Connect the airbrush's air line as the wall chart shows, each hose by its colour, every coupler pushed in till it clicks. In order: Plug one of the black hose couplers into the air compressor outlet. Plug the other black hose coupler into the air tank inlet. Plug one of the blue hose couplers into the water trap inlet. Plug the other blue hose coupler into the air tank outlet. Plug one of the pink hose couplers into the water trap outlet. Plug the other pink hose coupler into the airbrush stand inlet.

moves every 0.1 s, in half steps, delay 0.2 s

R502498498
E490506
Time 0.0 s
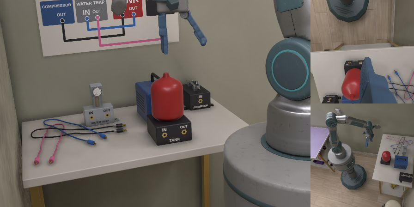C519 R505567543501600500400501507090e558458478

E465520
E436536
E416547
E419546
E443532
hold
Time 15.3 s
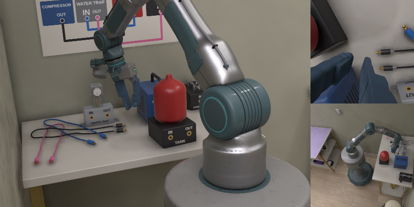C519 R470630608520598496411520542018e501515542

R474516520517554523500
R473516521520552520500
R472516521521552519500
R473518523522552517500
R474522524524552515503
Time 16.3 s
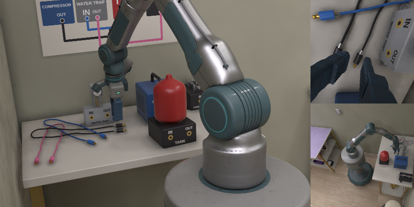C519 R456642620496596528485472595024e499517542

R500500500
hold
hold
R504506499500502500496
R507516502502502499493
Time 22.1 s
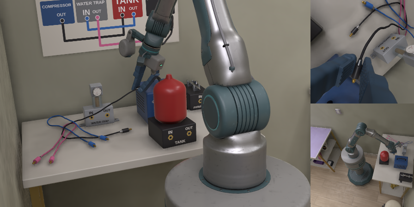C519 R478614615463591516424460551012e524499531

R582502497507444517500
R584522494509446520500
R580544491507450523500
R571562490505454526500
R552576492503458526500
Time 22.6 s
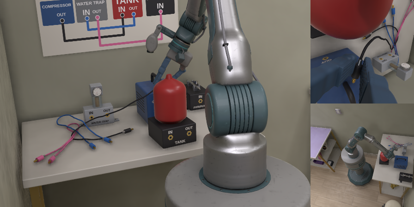C519 R499614614444583498417444505012e538503539

R532580498503464524500
R514576502500470520500
R506566503499478516500
R501548504500486510500
R499528502500492506500
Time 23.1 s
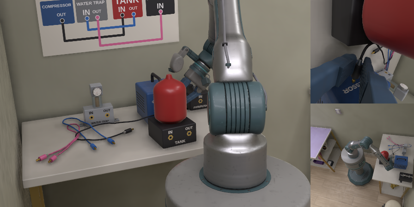C519 R507632614432571481431429483012e546517556

R498510499
R500504500
hold
hold
hold
hold
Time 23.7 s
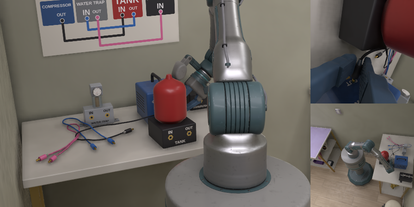C519 R507637614430568477435426480012e547525563

R499504497
R499512497503502499500
R497522497
R495528494504502499500
R496526492
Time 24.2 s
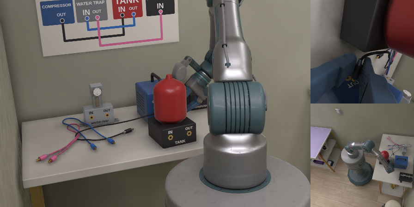C519 R507639614430568478435427480012e547525563

R498516493
R499506496
R499502498
hold
hold
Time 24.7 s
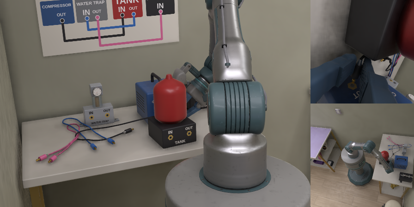C519 R506644613430568479435427479012e547527564

hold
R499496502
R499494504498498499500
R498496508
R497498510
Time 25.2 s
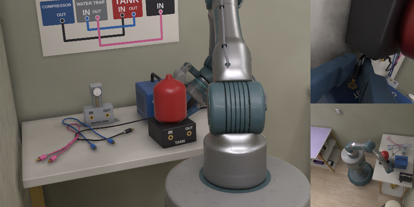C519 R506644614430569479435427479012e546528565

R496498513500498500500
R495496515
R493498517
R492498518
R492498518
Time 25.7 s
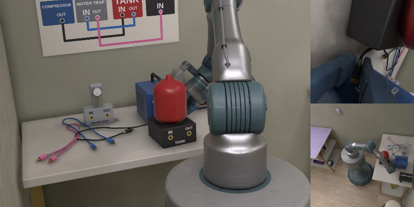C519 R505644617431569477435427479012e546530566

R492498518
hold
hold
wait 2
R496498507
R497498501
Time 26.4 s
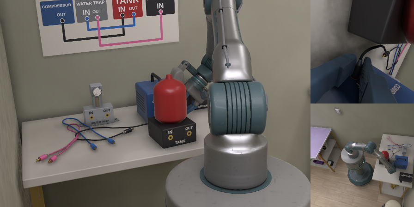C519 R504644618431568476435427479012e545531567

R499498496
R501498492
hold
hold
R501498492499500502510
R501498492499500502508
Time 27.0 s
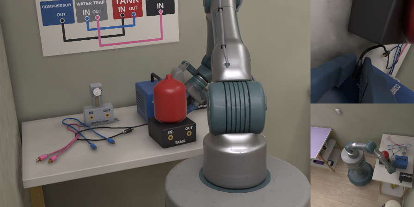C519 R504644618431569478435427479012e545530566

hold
hold
R503496499
R507492498
R514484496
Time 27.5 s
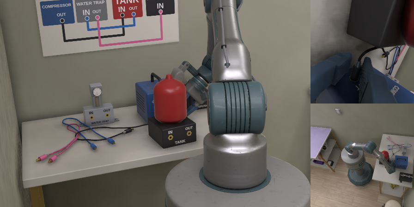C519 R504644617430568477435427479020e546530566

R523468493501502496500
R526452491501504492500
R511434487501512484500
R490424484501520477500
R465416482502526471500
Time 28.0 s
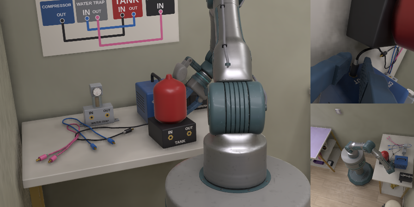C519 R509637616432571479432429480020e547522560

R449420482499530469500
R433430488497534469500
R422442497495538471503
R412460503496542472503
R406482501494548474500
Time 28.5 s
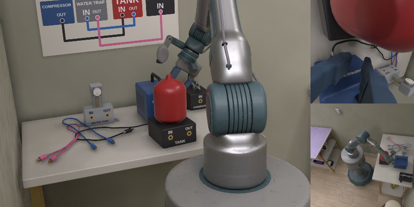C519 R498618613449586494414449501020e535504540

R409512493496552478500
R418538485497556482500
R430564474500556485500
R441582470502558488500
R453594466503556492500
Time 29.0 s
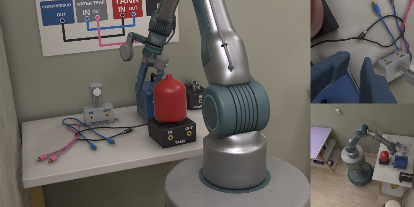C519 R476620612469595508414468541023e520502535

R463592469503552493500
R477572475503538495500
R486546483503526497500
R495520490
R500506494
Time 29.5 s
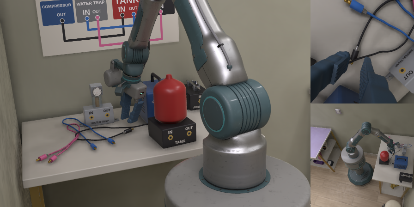C519 R465641605482596520435473571023e508508537

hold
hold
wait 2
R504498498
hold
hold
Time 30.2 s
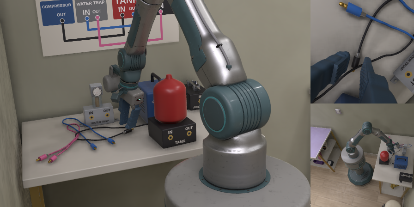C519 R465643605483596521438473574023e508508537

hold
R497504495500500500497
R491510492500500500495
R485520490
R484522492502500501500
R488524495
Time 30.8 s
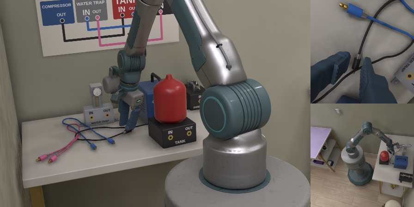C519 R464645604483596521438473574018e507509538

R494520501
R502514504
R508508506
R511504509
R511504509
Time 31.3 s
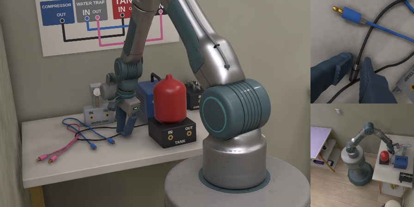C519 R462651604482596521438472573018e504512541

R506504508
R503504503
hold
R502504501
R502504501500500500482
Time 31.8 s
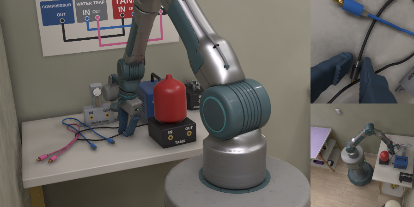C519 R463652605482596521438473574018e504514542

hold
R502504501502500501500
hold
hold
hold
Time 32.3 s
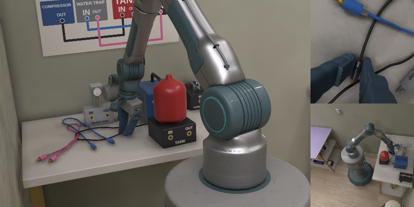C519 R463652606482596521438472574013e504514543

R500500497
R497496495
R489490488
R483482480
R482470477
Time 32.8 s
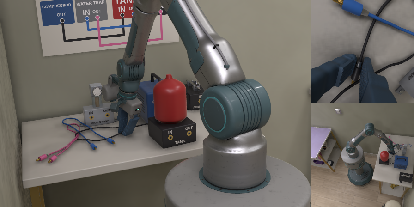C519 R463652606482596521438472574012e504514542

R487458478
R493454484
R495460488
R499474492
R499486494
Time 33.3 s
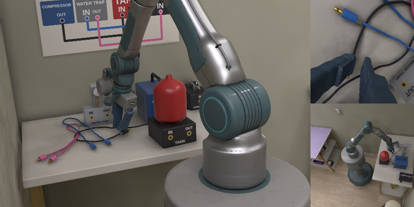C519 R459644601482596522438472573011e504509537

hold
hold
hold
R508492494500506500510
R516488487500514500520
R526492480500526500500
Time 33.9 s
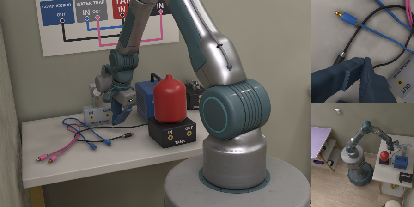C519 R458642601482596521438472574000e505507535

R534502476500534500514
R532512478500530500500
R521514484500520500500
R511508492500510500500
hold
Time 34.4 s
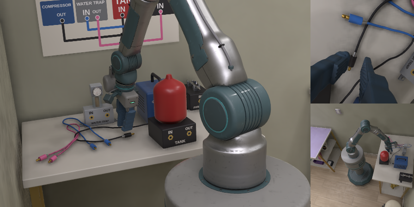C519 R464642596487596524455472585023e506505532

hold
hold
R500506500500500500497
R499516502500502500494
R497526505
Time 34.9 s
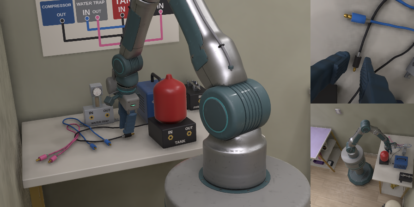C519 R466643596488596525459472587023e506505532

R497530505500502500500
R497528505
R500524504
R500516504
R501510503
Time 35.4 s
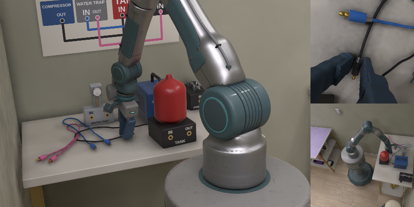C519 R465651597489596525460473587017e503510537

R499504502
hold
R499504502502500501483
hold
hold
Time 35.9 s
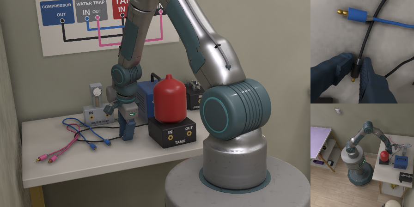C519 R465652598489596524460473588017e502511538

R499504502
hold
hold
R500500500
R500492500
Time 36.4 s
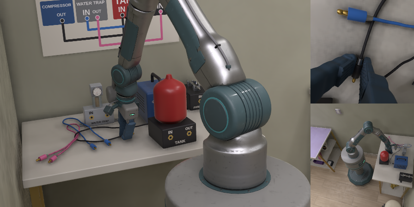C519 R465652598489596525460472587012e502511538

R501478498
R505456494
R506446492
R503452493
R502470495
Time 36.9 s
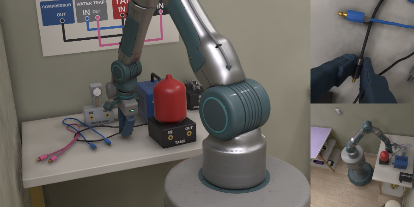C519 R465646597488596525460472587012e505507534

hold
R501494498
hold
hold
hold
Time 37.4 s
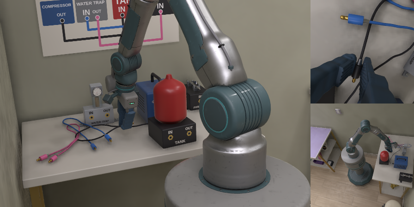C519 R465642597489596525460472587012e506505532

hold
R508492488496494498500
R516486474492484494500
R528478454485470491500
R538476439480460487500
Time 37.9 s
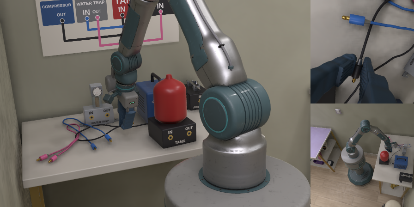C519 R465641596489597523457474587012e506505531

R545480429475454483500
R548484424475450480500
R548488423477448478500
R551490423479448476500
R553490427481448471500
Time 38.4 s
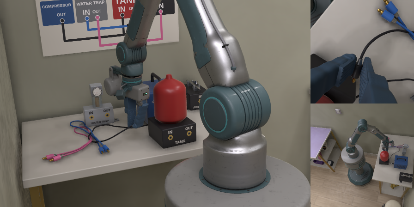C519 R477637578499600501423498564012e512500525

R556492427484450470500
R557492431487450468500
R559494436488450468500
R558498443491448469500
R562506453494450469500
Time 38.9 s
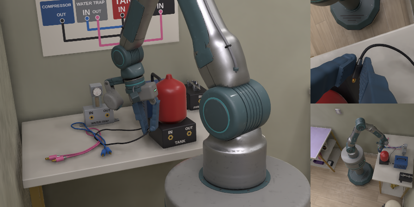C519 R488635563522597493407523528012e511498521

R564516469499450468500
R565526485502450468500
R560538505504452468500
R552542517505456472500
R537536521506466479500
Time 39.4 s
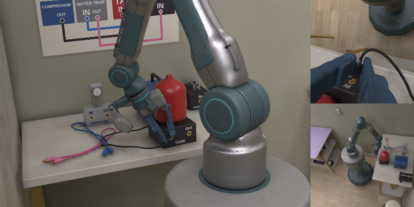C519 R504639555548587506414549486012e506498518

R523524516506476487500
R511510510504488495500
R506502502
hold
hold
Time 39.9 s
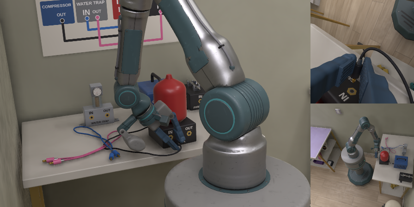C519 R511646559557580521426560470012e497505523

hold
R497498501
R494498504
R490496509
R489494511
R491496514502498501500
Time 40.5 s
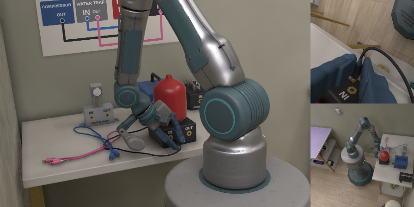C519 R510646560556580521426560470012e497505524

R495498513
R495498513
R495496513
R493498517
R492498521
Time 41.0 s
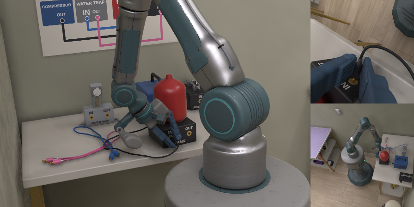C519 R508646563556580522426560470012e497506524

R493498519
R491498518
hold
hold
R496498511
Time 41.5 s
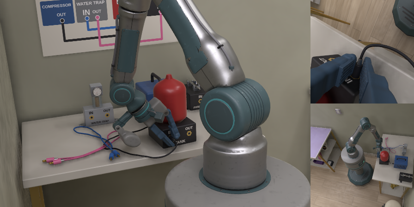C519 R507646565557580521426560470012e496507526

hold
R498498506
R500498500
R502498494
R504498491
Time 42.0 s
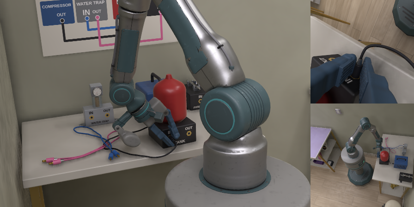C519 R507646566557580521426560470012e496507526

R504498491500500500500
hold
hold
R504498491500500500510
R504498491500500500508
